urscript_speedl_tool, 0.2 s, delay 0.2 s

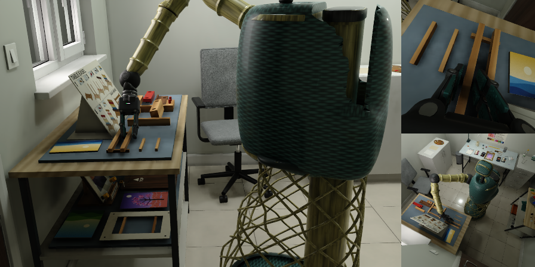R -299 524 1540, 1 84 -55, -100 0 -1, 30. Base. Camera 1347, -1 33 95, 100 2 0

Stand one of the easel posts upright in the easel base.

speedl(in_tool([0.000, 0.000, 0.000, 0.00, 0.00, 0.00]), a=5)
rq_move(255)
set_base([0.000, 0.000, 0.00])
